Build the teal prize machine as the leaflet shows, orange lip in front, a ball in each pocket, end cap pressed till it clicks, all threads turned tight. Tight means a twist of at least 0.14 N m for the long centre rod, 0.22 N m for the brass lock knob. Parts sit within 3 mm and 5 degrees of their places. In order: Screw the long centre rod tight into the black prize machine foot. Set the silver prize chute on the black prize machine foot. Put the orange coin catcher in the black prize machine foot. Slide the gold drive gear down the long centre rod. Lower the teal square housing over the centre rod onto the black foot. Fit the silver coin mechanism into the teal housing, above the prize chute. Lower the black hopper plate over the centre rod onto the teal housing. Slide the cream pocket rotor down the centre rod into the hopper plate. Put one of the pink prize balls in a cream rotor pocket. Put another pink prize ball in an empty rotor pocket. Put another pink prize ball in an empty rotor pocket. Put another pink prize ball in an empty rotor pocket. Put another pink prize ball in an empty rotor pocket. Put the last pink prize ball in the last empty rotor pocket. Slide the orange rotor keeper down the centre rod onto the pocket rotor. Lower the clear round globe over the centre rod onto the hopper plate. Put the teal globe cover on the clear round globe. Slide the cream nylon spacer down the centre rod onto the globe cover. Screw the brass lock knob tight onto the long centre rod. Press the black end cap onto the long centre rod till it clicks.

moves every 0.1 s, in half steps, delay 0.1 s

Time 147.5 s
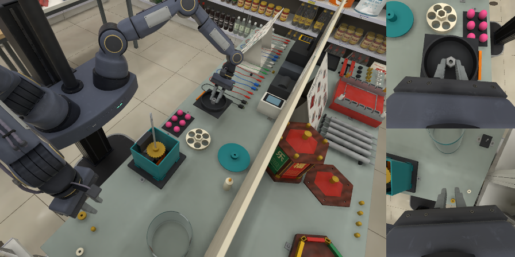C553 R442657295520598495476500403020e381549333 L537689437467582453419500558024e497591484

L445420441
L447424443
L447422439500498500500
L445422439
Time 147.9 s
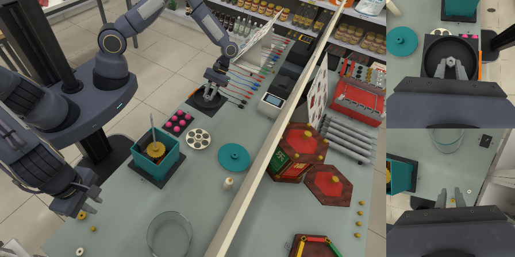C553 R442657295520598495476500403020e381549333 L526673424467582454418500558024e489576481

L445422439
L447424441
L447426441
L445424439
